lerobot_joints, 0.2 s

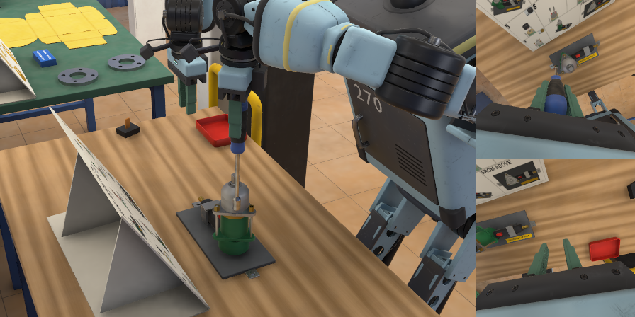R joints 114 58 -84 116 95 -97 59, 434 -274 211, 0 0 -100, -1 -100 0, 30. L joints 137 18 -96 90 113 -92 31, 472 47 323, 1 0 -100, -64 -77 0, 29. Torso joints 451. Base. Camera 924 925 849, -39 -76 -51, -89 45 2
{"right_j1.pos": 114.1, "right_j2.pos": 58.1, "right_j3.pos": -84.1, "right_j4.pos": 116.4, "right_j5.pos": 95.0, "right_j6.pos": -96.9, "right_j7.pos": 59.1, "right_grip.pos": 27, "left_j1.pos": 136.6, "left_j2.pos": 18.4, "left_j3.pos": -95.6, "left_j4.pos": 90.1, "left_j5.pos": 113.4, "left_j6.pos": -92.2, "left_j7.pos": 31.4, "left_grip.pos": 26, "t1.pos": 450.9, "forward.pos": 0.0, "left.pos": 0.0, "turn_left.pos": 0.0}

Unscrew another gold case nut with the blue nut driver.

{"right_j1.pos": 114.0, "right_j2.pos": 58.1, "right_j3.pos": -84.2, "right_j4.pos": 116.4, "right_j5.pos": 94.9, "right_j6.pos": -96.8, "right_j7.pos": 59.1, "right_grip.pos": 27, "left_j1.pos": 133.6, "left_j2.pos": 16.3, "left_j3.pos": -92.6, "left_j4.pos": 86.4, "left_j5.pos": 110.5, "left_j6.pos": -94.4, "left_j7.pos": 3.1, "left_grip.pos": 0, "t1.pos": 451.4, "forward.pos": 0.0, "left.pos": 0.0, "turn_left.pos": 0.0}
